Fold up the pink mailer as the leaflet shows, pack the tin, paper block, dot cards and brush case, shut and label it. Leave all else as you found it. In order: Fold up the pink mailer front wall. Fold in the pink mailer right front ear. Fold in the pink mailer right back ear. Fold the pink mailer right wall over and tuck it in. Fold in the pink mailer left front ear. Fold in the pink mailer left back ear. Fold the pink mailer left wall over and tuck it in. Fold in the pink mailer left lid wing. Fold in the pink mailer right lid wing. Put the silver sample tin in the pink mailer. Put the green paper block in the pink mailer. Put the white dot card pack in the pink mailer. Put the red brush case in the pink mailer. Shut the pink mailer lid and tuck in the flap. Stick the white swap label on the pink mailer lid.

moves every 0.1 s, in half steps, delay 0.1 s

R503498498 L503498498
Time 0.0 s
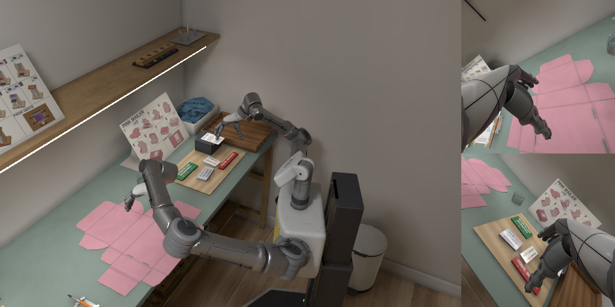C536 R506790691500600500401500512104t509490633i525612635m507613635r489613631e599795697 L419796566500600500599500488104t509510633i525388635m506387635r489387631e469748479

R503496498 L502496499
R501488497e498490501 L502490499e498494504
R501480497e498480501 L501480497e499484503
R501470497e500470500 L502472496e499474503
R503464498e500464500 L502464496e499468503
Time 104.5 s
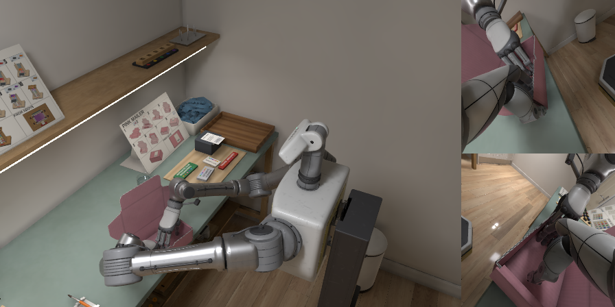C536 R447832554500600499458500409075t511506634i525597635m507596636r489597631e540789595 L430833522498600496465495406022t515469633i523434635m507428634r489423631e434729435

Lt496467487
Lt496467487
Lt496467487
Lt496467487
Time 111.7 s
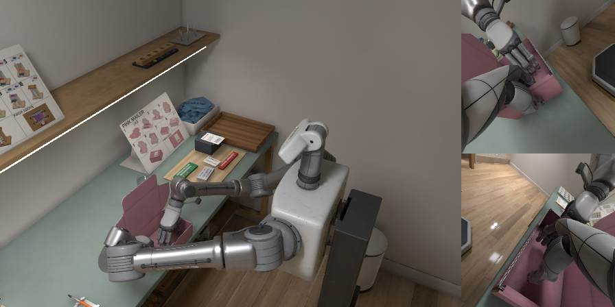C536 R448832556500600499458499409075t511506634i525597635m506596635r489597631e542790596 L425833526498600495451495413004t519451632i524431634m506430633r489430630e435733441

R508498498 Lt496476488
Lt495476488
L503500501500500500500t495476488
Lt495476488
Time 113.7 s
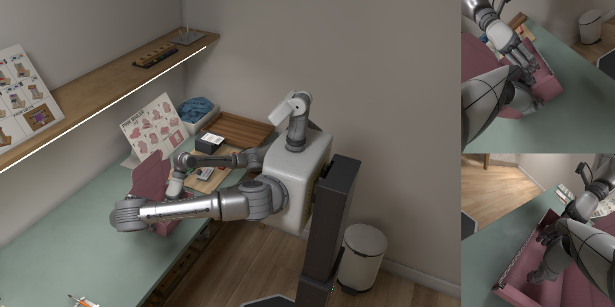C536 R447832605500600499464499407075t511506634i525597635m506596635r489597631e539789645 L425833573498600495456495410004t518451632i525432634m507431633r489431631e431731486

Lt494476488
Lt494476488
Lt494476488r500504498
L501500506t494476488
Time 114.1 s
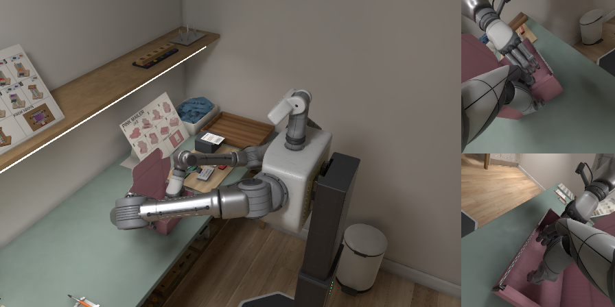C536 R447832605500600499464499407075t511506634i525597635m506596635r489597631e538789647 L425832574498600496456495410004t518451632i525431634m507431633r489431631e431731488

Lt494476488
Lt494476488
Lt494476488
Lt494476488
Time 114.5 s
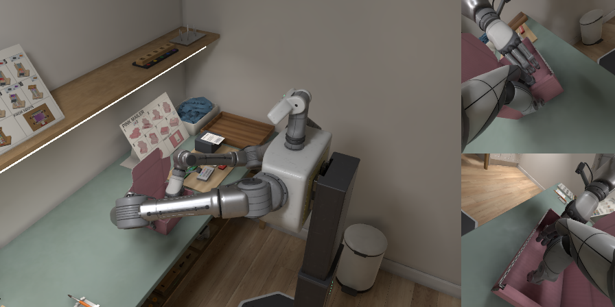C536 R447832607500600499464499407075t511506634i525597635m506596635r489597631e538789647 L425833575498600495456495410004t518451632i525431634m507431633r489431630e431731489

Lt494476488
Lt497479491i499513496r500503499
Lt497490496i499506498m500503498r500501500
Lt500500499i500499500m500499500r500499500
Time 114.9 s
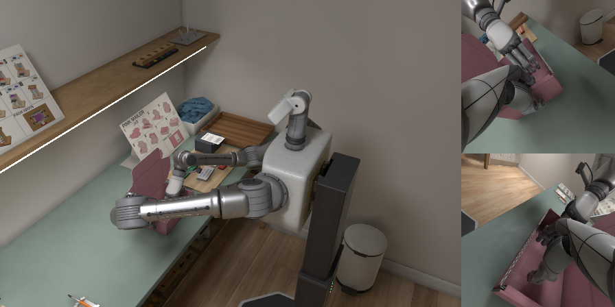C536 R447832606500600499464499407075t511506634i525597635m506596635r489597631e538789647 L425832574498600495456495410004t518451632i525432634m507431633r489431630e431731488

Lt500500499
Lt500500499i500499500m500499500r500499500
Lt500501500m500499500r500499500
Lt500501500i500498500m500498500r500498500
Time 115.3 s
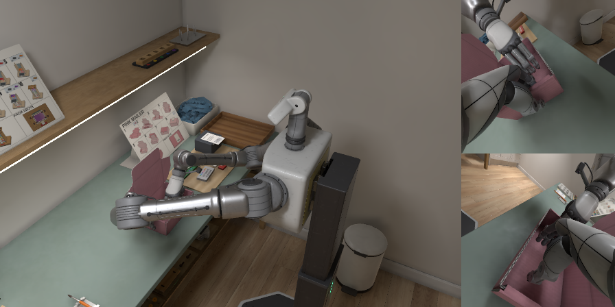C536 R447832606500600499464499407075t511506634i525597635m506596635r489597631e538789647 L425832574498600495456495410008t518453632i525429634m507429633r489429630e431731488

Lt499507500i500494500m500494500r500494500
Lt497517501i500491500m500492501r500492501
Lt497517502i500493501
Li500497501m500497502
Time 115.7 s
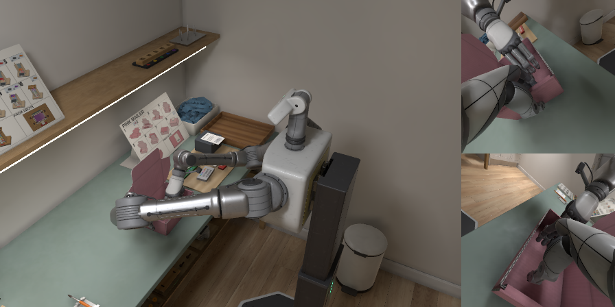C536 R447832606500600499464499407075t511506634i525597635m506596635r489597631e538789647 L425832574498600495456495410022t517461633i525423635m507423634r489423630e431731488

Lt499505501i500500501m499500501r499500500
Li500502500m499501501r499502500
Lt500502500i500502500m500502500
L503496501i500503500m500503500r500503500
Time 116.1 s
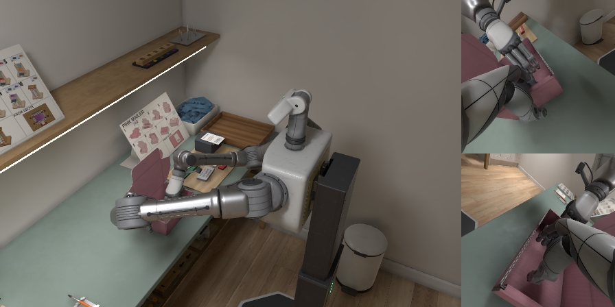C536 R447832606500600499464499407075t511506634i525597635m506596635r489597631e538789647 L425832574498600495456495410036t515473635i525421636m506421635r489421631e431731488

Li500503500m500503500
Lr500501500
hold
hold
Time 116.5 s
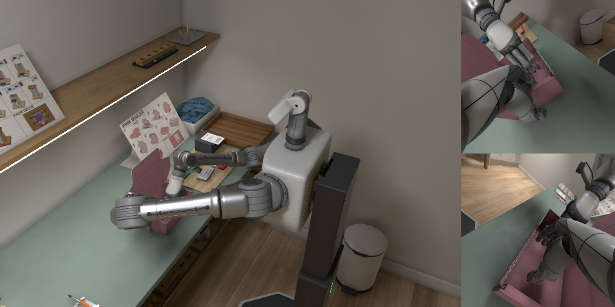C536 R447832606500600499464499407075t511506634i525597635m506596635r489597631e538789647 L425832575498600495456495410034t514474634i525424636m506424635r488424631e431731488

L495474503512494493500
L486450507522488491500
L486426503522488491500
L492418498515494494500
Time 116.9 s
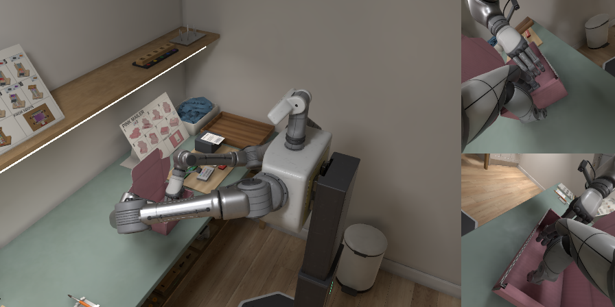C536 R447832606500600499464499407075t511506634i525597635m506596635r489597631e538789647 L424828576502600503460503409034t514474634i525425636m506424635r488424631e431732483

L492438489508498498500
L492472481
L496500484
L499512494
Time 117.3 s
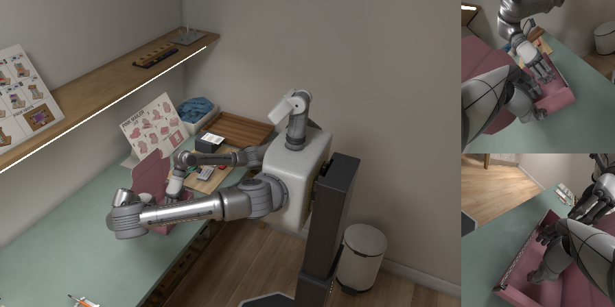C536 R447832606500600499464499407075t511506634i525597635m506596635r489597631e538789647 L422816574504599510463510408034t514474634i525425636m506424635r488424631e432727476

L500524500
L503530501
L503522501
hold
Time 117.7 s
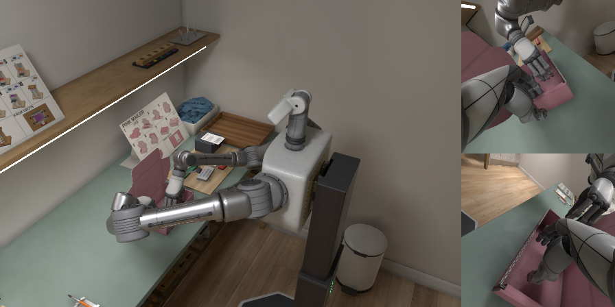C536 R447832606500600499464499407075t511506634i525597635m506596635r489597631e538789647 L421820574504599510463511408033t514474634i525424636m506425634r488424631e432731476

hold
Lm500499502
hold
hold
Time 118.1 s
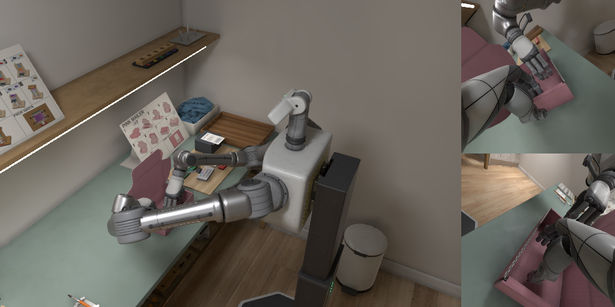C536 R447832606500600499464499407075t511506634i525597635m506596635r489597631e538789647 L421822573504599510463511408034t514474634i525424636m506424636r488424631e432732476

hold
L504494500
hold
hold
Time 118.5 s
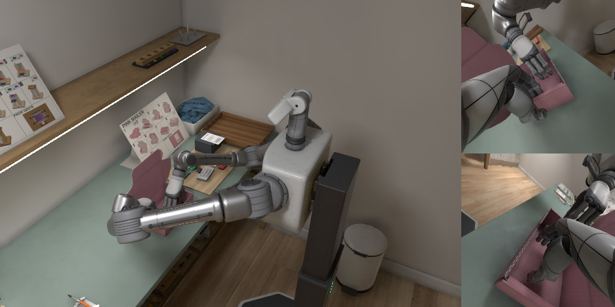C536 R447832606500600499464499407075t511506634i525597635m506596635r489597631e538789647 L421822573504599510463511408034t514474634i525424636m506424636r488424631e432732476

hold
R495498498500504500500t499496500i500504500m500504500r500504500 L500466500501498497500t500503500i500497500m500497500r500497500
R488498495500506500500t499493500i500507500m500507500r500507500 L494436494503496496500t499506500i500494500m500494500r500494500
R484496491500508500500t498490500i500510500m500510500r500510500 L482434471507486492500t499507500i500492500m500493500r500492500
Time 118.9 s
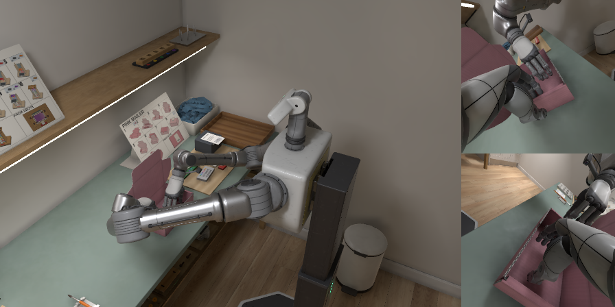C536 R446832606500600499463499407076t511505634i525598635m506597635r489598631e538789647 L421820573505599510463511408035t514475634i525424636m506424636r488423631e432730476

R485498488501508502500t498490499i500508500m500511500r500510500 L471454445509476486500
R484498486501508502500t499491499i500509500m500510500r500509499 L456470426509472482500
R486498487501508502500t499494499 L449476425510472481500
R488498486500506500500r500503500 L448482448511470483500
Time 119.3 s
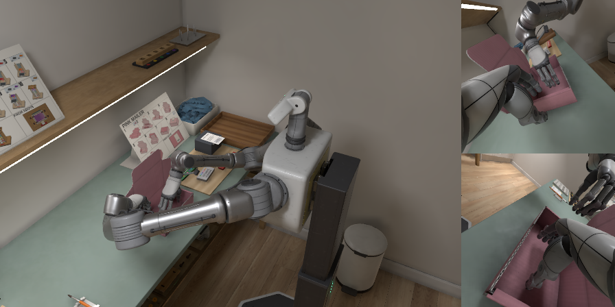C536 R443832604500600499458499409102t509492633i525610635m506611635r489611631e536790645 L415809564511598516477518404049t513481634i525416636m506417636r488416631e435726463

R489500483500504500500 L451484476512468485500
R489500479 L451488497510468485500
R490502476499502503500 L447488503511468487500
R491502475 L446490508511468487500
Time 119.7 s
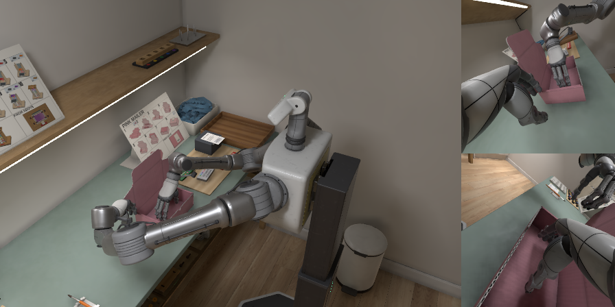C536 R440832600500600499455500411104t509489633i525613634m506613635r489614631e533790642 L405805558517595527501527404049t513482634i525416636m506417636r488415631e438729455

R496504480 L445488511512470489500
R498508488 L451488528511474490500
R501516497 L461490546506480490500
R503528501 L492490554502488495500
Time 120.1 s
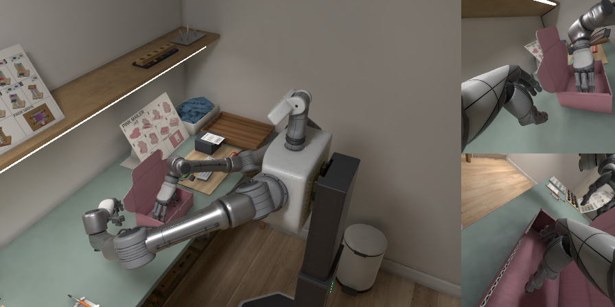C536 R438833596499600499454499411104t509489633i525613634m506613635r489614631e532790639 L393803560519590538523534409049t513482634i525416636m506417636r488415631e438734456

R504534503 L522490550
R504522500 L528492531
hold
hold
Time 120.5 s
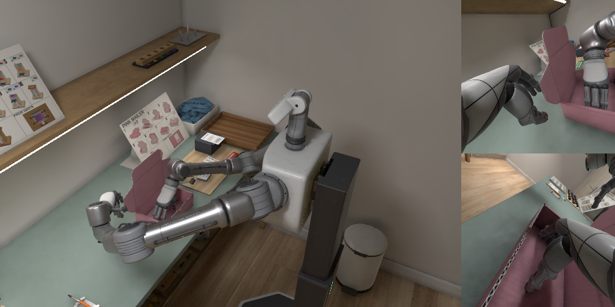C536 R438838596498600498454497411104t509489633i525613634m506613635r489614631e533791638 L394801570519590540529534410049t513482634i525416636m506417636r488415631e436735461

hold
hold
Rm500501501
Rt500502500 L502498504
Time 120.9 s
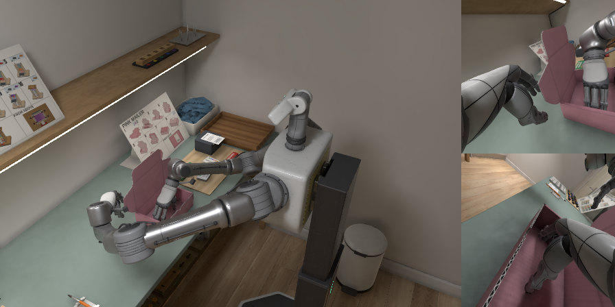C536 R438838596498600498455497411104t509488632i525613634m506613634r489614631e533792638 L394802570519590540529534411049t513482634i525416636m506417636r488415631e436735461

L502500504
Rt500502501
hold
hold
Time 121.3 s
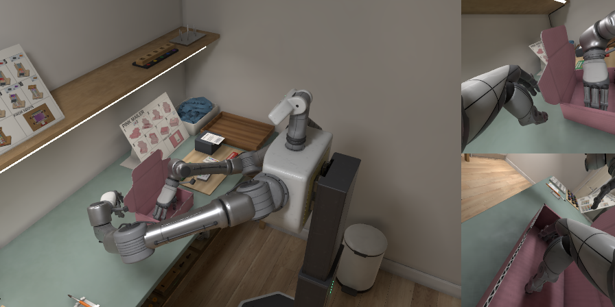C536 R438838596498600498454497411104t509488632i525613634m507613634r489614631e533792638 L394802570519590540529534411049t513482634i525416636m506417636r488415631e436735462

Rt500503501
L522498491
Rm500501502 L558500474
L588500474
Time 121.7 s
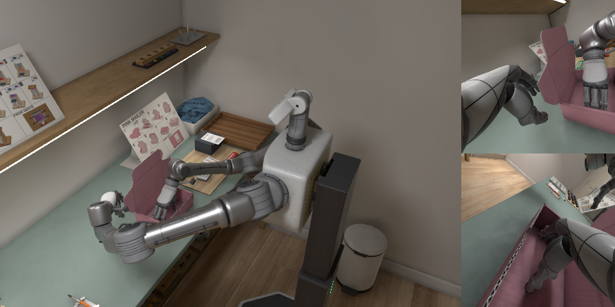C536 R438838596498600498454497411104t509489633i525613634m507613634r489614631e533792638 L395802570519590540529534410049t513482634i525416636m506417636r488415631e437735460

L602502496
R504514500 L596500533
Rm500502501 L585496566i501501500
L564492575
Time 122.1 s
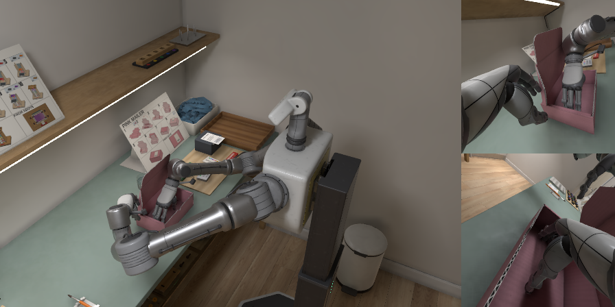C536 R438837596497600498454497411104t509489633i525613634m507612635r489614631e533792638 L413802568518590540530534411049t513482634i523417635m506417636r488415631e440734452

Rt500503501 L538494555i502497500
Rm499502500 L516494526m501498500
L501498502m501497500
L484500474i499500500
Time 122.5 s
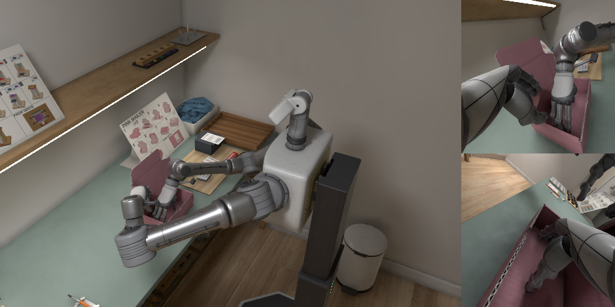C536 R438837596497600498454497411104t509489633i525613634m507613635r489614631e533792638 L422801579519590540529534411048t513482634i525416635m506418636r488415631e438735458

L462502441m500497500
L460502437m500497500
L478500462
Lm500501500
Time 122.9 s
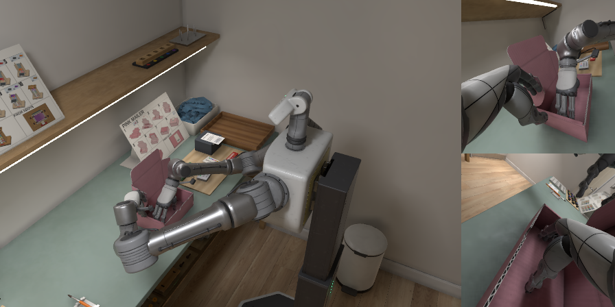C536 R438838596498600498455497411104t509489633i525613634m506613635r489614631e533792638 L416801570519590540529534411050t513482634i524416635m507415635r488415631e440734452

hold
L502498504500500500500i501500500
hold
hold
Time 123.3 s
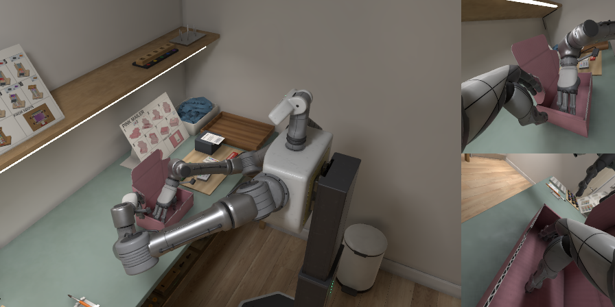C536 R438838596498600498455497411104t509489633i525613634m506613635r489614631e533792638 L416802569519589540529534411049t513482634i525417635m507416635r488415631e440734451

R510476502t501505501i500499501m500497501r500496500 L505498459499498503500t499503500i500496500m500497500r500497500
R517438502t501507501i500495501m500494501r500492500 L510498416498498508500t499507500i500491500m500494500r500494500
R520408503t501509500i500492501m500490500r500490500 L518496393497496511500t498510500i500490500m500491500r500491500
R525404509501500497500t501509500i500490500m500489500r500490500 L527496402497498511500t498511499i500490500m500489500r500490500
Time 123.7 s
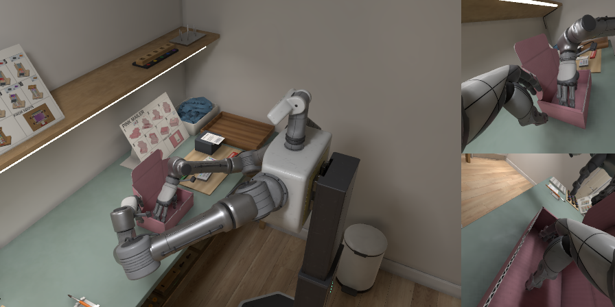C536 R439833596499600499455498411100t509494634i525611635m506610636r489610631e533791640 L416802561517590540529534411056t513485634i525412635m507413635r488412631e444733443

R525420521496506497500t502510500i500490500m500489500r500490500 L535498434495500512500t498511499i500491500m500489500r500489500
R524438537493512499500t502510500i500490500m500489500r500489500 L540500470490504512500t498511500i500490500m500489500r500489500
R528456562488520499500t502510500i500490500m500489500r500489500 L549502499487510514500t498510500i500490500m500489500r500489500
R532466585485526501500t502510500i500490500m500490500r500489500e555508532 L557500513485514515500t498510500i499493501m500489500r500491500
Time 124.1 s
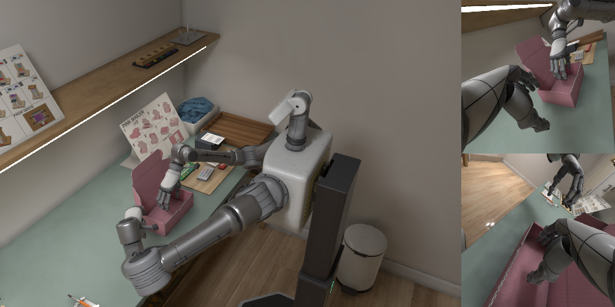C536 R444816600499600497451497413074t511506634i525597636m506596636r489596631e535788647 L422801546508593536527533409084t510499634i525399635m507399636r488399631e452729431

R533474600482528500500t501504500i500490500m500495500r500495500e563510533 L558502519485514515500t499508499i500492499m500491499r500491500
R531478606482528500500t501503500i500495500m500495500r500496500 L552502522484514513500i500495499
R527480606483530502500t500503500i500496500 L544504527485516510500
R521482604483530502500t500507499i500496499m500497499 L534504534485516510500
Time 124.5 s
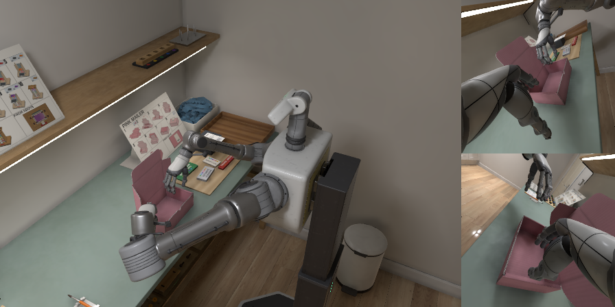C536 R449810619497599486435487425055t513515634i525585636m506587636r489586631e548789654 L432802549501597526515526404104t509510633i525390636m507387635r488387631e447720437

R513484606483530502500t501521497i499488498m500494498 L524510546484518508500
R505484608484532504500t500500501i500501500m500499500 L519516558484518504500
R496484608483532507500t499494501m500501501 L518524572484518499500
R489486603483532507500i501506501 L519528583484518499500
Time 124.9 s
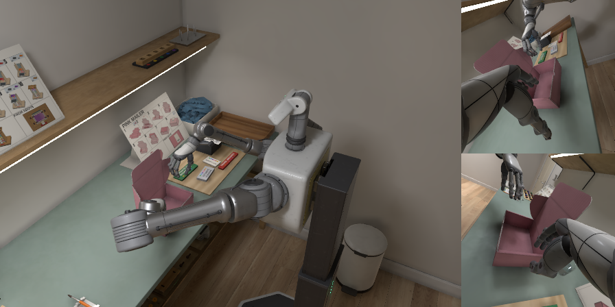C536 R451807640490596475421477443036t515528633i524578634m506581634r489585631e557789660 L437805557499599516502516401104t509511633i525388635m507386635r488386631e438711453

R484486590482532505500 L517532588483520502500
R483488570484532504500 L518534590486518503500
R480490544487526505500 L516534591490516507500
R478492518491518505500 L513534593497514515500
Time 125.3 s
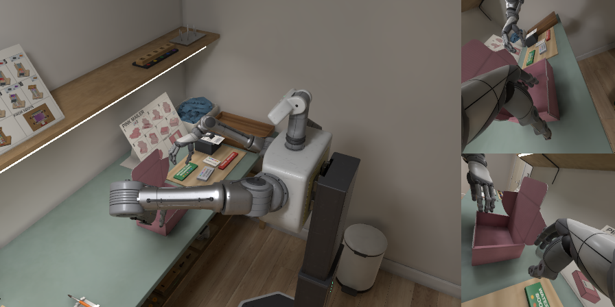C536 R447804659480592466411468466050t513518634i525584635m506584636r489585631e559787661 L440812575500600504488504401104t509511633i525388635m507386635r488386631e431708481

R476494501495512503500 L508534596502512521500
R476496497497508499500 L503534596508510523500
R476496497 L499538593511510526500
R478494496498504501500 L497542581512510527500e512558570
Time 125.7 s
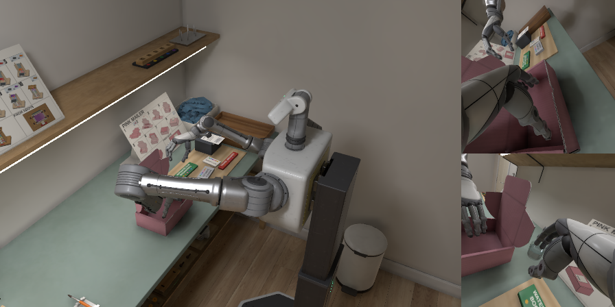C536 R442803661476590463409466477050t513518634i525584635m506584636r489585631e557788660 L441820595488599504479502402104t509511633i525388635m507386635r488386631e430712504

R485494492 L500544552509508522500
R493494488500502500500 L501542522506504515500
R497496481 L501544502
R496496475e488508486 L501542497504500503500
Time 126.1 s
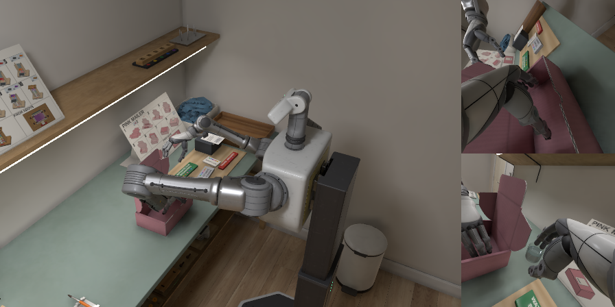C536 R438803661475589463409466479050t513518634i525584635m506584636r489585631e554788659 L440829607474596510473503404104t509511633i525388635m507386635r488386631e432722515

R496496471 L503544496
R496496471 L501542497
R498496479 L501526497
hold
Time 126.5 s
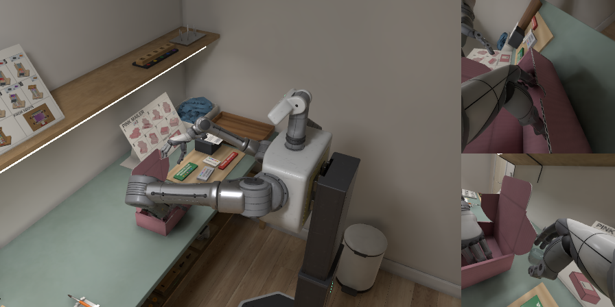C536 R437802655475589463408466479050t513518634i525584635m506584636r489585631e553789657 L440838607473596511473504404104t509511633i525387635m507386635r488386631e433732514

hold
hold
hold
hold
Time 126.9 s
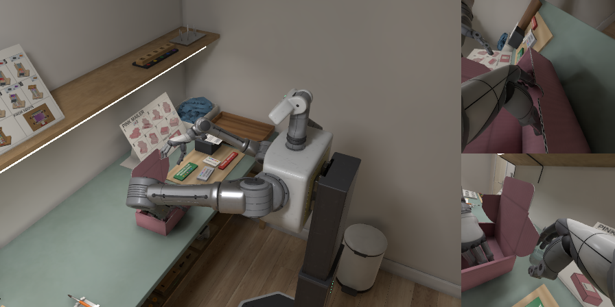C536 R437802654475589463408466479050t513518634i525584635m506584636r489585631e553790656 L440838608473596512473504404104t509512632i524387635m507386635r488386631e433733514

Lt500498500
R499498498 Li501499499
Li502499499
Lt500497501
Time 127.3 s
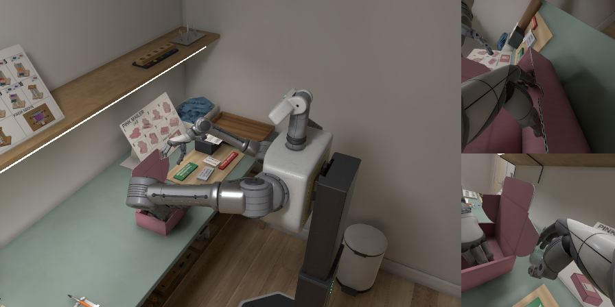C536 R437802654475589463409466479050t513518634i525584635m506584636r489585631e553790656 L440838607473596512473504404104t509512632i524388635m507386635r488386631e433733514

hold
hold
R535498477 Lt501496502
R570500454
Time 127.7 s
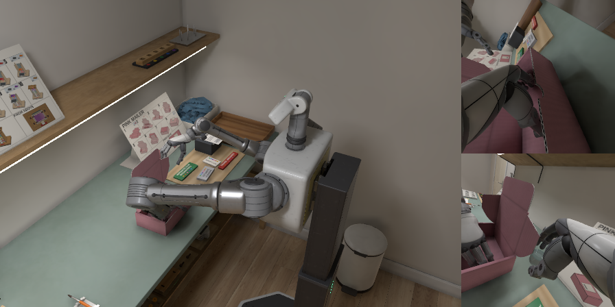C536 R437802654475589463408466479050t513518634i525584635m506584636r489585631e553790656 L440838608473596512473504404104t508512632i524388635m507386635r488386631e433733514

R574502429 Li502497498
R547500414 Lt501496501i502497498
R510498400 Li502496497
R482496398 Li502495497
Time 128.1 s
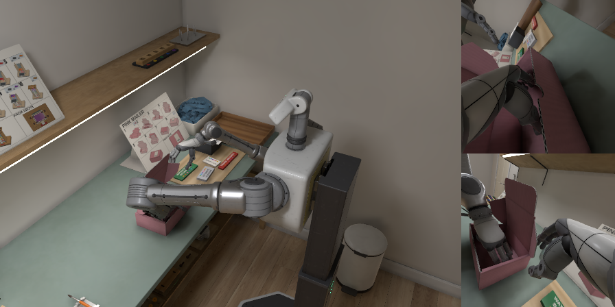C536 R449802643474590464408465480050t513518634i524584635m506584636r489585631e565797652 L440838608473596512473504404104t508512632i525388635m507386635r488386631e433733514

R475492423e465514464 Lt501495501i502495497
R479494457 Lt501495502i502497499
hold
R501500506m501502500 Lt501495502i501501502
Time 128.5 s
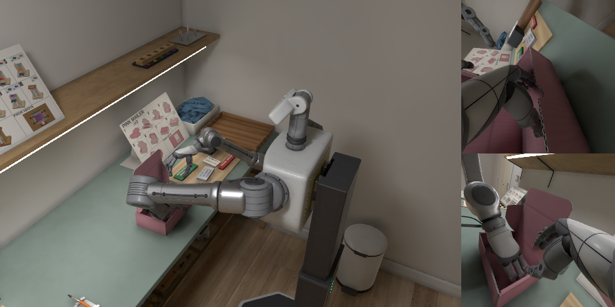C536 R446801628475590463408466479049t513518634i525583635m506582635r489585631e561800645 L440838607473596511473503404104t509511632i525383632m507386635r488386631e433732515

R522500541 Li501503502
R537502569m501503500 Lt500495501i500502500m499501500
R527500556m500501500 Lt500491502i499505501m499503501
R510500524 Lt500491502m500503501
